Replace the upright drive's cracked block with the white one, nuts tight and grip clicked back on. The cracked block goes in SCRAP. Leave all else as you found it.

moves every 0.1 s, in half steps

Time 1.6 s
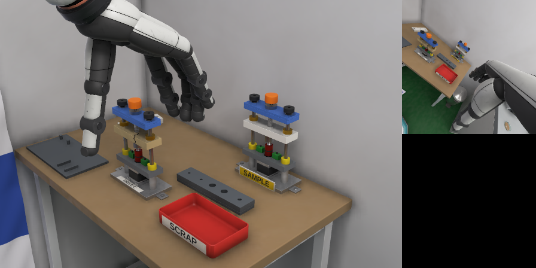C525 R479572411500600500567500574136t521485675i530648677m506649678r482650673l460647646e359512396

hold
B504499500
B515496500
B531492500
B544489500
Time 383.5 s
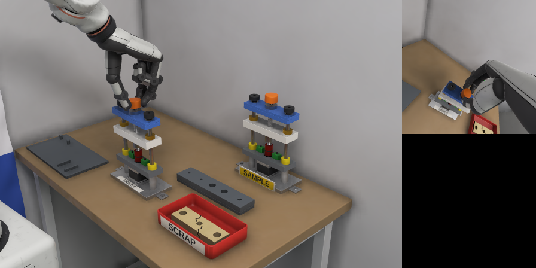C525 R463607526501600501575499566020t521545676i534587678m509585677r486561579l469560572e399496418

R497504496
R497498496
R499494497
R499494497
R499494497
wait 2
R499496497t502520494i498490497m499490496
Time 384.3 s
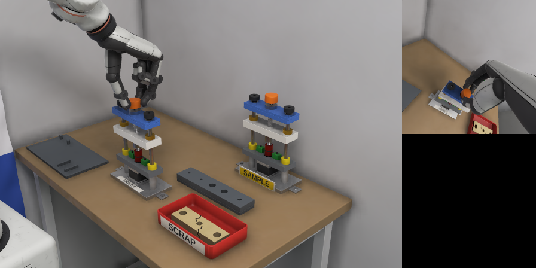C525 R463607526500600500575500566021t521545676i535588678m509586677r486561579l469560572e399497418

R499498497t499500500i500499500m500499500
Rt500499500i500501500m500501500
Rt500499500i500502500m500502500
R499500497t500499500i500502500m500502500
Rt500498500i500502500m500502500
Rt500492500i499508500m500510500r500500504l501498504
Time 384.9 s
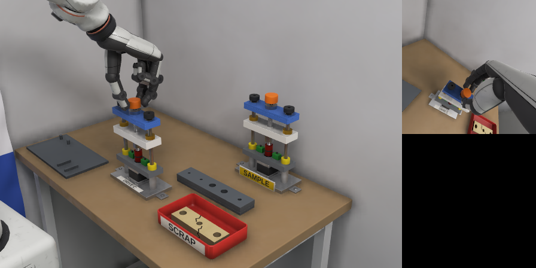C525 R462607526500600500575500566028t521541676i535592678m509590678r486561580l469559572e399497418

Rt500491500i499510499m500514499r500498505l500498504
Ri499507500m500510500r500497510l501497508
R500494500t500499500i499500500m500501500l500499505
R500482500t500495500i500503500m500502500r500500505l501500505
R499464497t500490500i500509500m500508500r500500503l500500502
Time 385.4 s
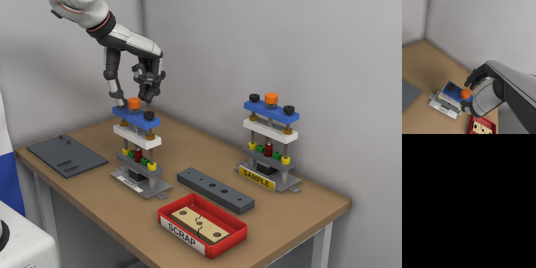C525 R462604526500600500575500566048t521532676i534601678m509601677r486558590l469557581e398497417

R498438492t500487500i500513500m500512500r500500503l500500502
R491420483i500509500l500500502
R480414466r500499502l501500502
R472416452
R468422446l501499501
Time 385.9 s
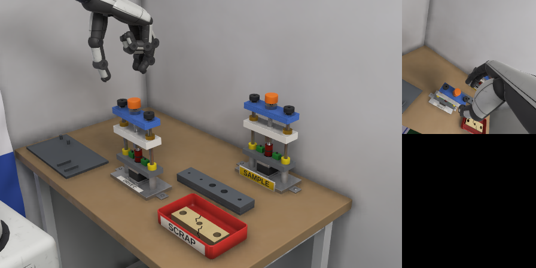C525 R458583518501600501575499566070t521521676i534612678m509612678r486557594l470556584e391498403

R470436451
R477452462l500499501
R486470476
R495486488
hold
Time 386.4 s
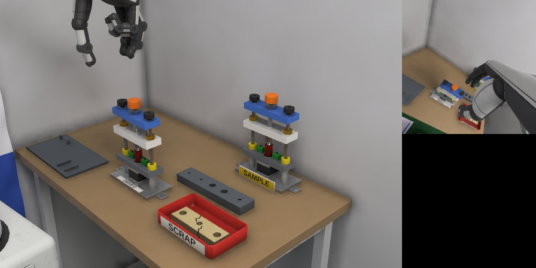C525 R453574511501600501575499566070t521521676i534612678m509612678r486557594l469555585e386502392

R501500498
hold
hold
R500500500
hold
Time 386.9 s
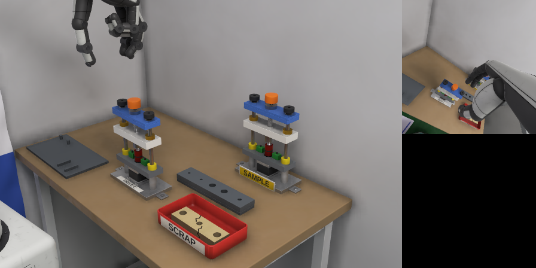C525 R453574511500600500575500566070t521521676i534612678m509612678r486557594l469555585e386501393

hold
hold
hold
hold
hold
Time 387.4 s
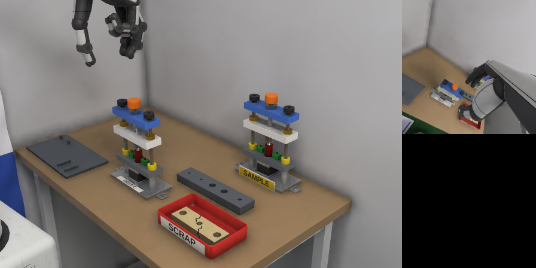C525 R453574511500600500575500566070t521521676i534612678m509612678r486557594l469555585e387501393

done
